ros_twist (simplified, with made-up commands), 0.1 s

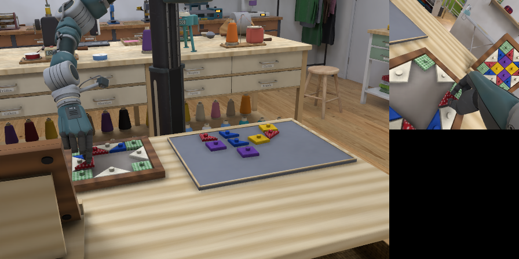R 248 -649 50, 3 0 -100, 93 -38 2, 1, tips 15 36 124, 16 59 125, 7 45 63, -10 42 56, -22 42 51. Base. Camera 1032 -1111 458, -62 70 -36, 76 66 -2

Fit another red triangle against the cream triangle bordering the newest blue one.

twist: {linear: {x: -0.002, y: -0.022, z: -0.024}, angular: {x: 0.00, y: 0.00, z: 0.00}}
gripper: {position: 0.000}
thumb: {thumb_x: 0.000, thumb_y: 0.000, thumb_z: 0.000}
index: {index_x: 0.000, index_y: 0.000, index_z: 0.000}
middle: {middle_x: 0.000, middle_y: 0.000, middle_z: 0.000}
ring: {ring_x: 0.000, ring_y: 0.000, ring_z: 0.000}
little: {little_x: 0.000, little_y: 0.000, little_z: 0.000}
cmd_vel: {linear: {x: 0.000, y: 0.000}, angular: {z: 0.00}}
